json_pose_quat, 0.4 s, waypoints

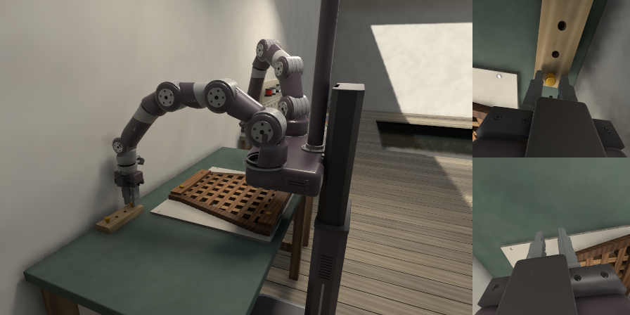R 310 -388 130, 0 0 -100, -100 1 0, 25. L 563 227 50, 0 0 -100, 100 -1 0, 29. Base. Camera -165 973 566, 36 -87 -33, -92 -38 1
{"right": {"position": [0.310, -0.388, 0.130], "rotation": [0.000, 0.705, -0.710, -0.001], "gripper": 0.025}, "left": {"position": [0.563, 0.227, 0.050], "rotation": [0.000, -0.712, -0.702, 0.001], "gripper": 0.029}, "base": [0.000, 0.000, 0.000]}

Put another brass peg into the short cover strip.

{"right": {"position": [0.310, -0.389, 0.130], "rotation": [0.001, 0.707, -0.707, -0.001]}, "left": {"position": [0.563, 0.227, 0.048], "rotation": [0.003, -0.711, -0.703, 0.000], "gripper": 0.000}}
